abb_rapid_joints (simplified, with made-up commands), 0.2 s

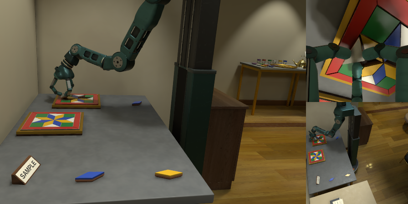R joints 42 21 81 24 -69 141, 460 -286 36, 0 0 -100, -100 9 0, 22, tips 0 -20 136, 17 10 135, -16 9 135. Torso joints 722. Base. Camera 420 1167 419, -28 -92 -27, -96 27 7
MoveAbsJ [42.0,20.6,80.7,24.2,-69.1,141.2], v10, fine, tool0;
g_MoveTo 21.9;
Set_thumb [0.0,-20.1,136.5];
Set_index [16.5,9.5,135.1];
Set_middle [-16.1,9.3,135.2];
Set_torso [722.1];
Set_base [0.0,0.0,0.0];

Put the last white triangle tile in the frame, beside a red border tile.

MoveAbsJ [42.0,20.3,80.8,24.2,-68.9,141.1], v20, fine, tool0;
g_MoveTo 7.2;
Set_thumb [0.0,-13.2,131.6];
Set_index [12.1,4.6,131.9];
Set_middle [-12.1,5.3,132.7];
